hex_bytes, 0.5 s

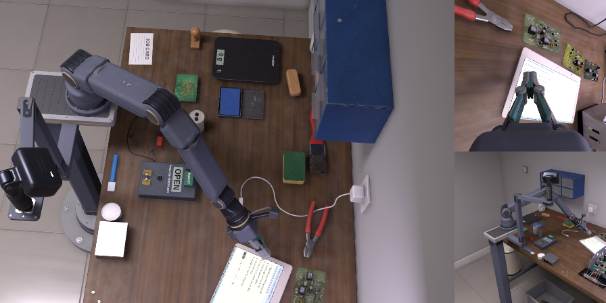R 149 1613 482, 53 73 -43, -5 -49 -87, 0. Camera 1680, 3 90 44, 100 -3 0

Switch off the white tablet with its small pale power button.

77F6E391A800800800FF3
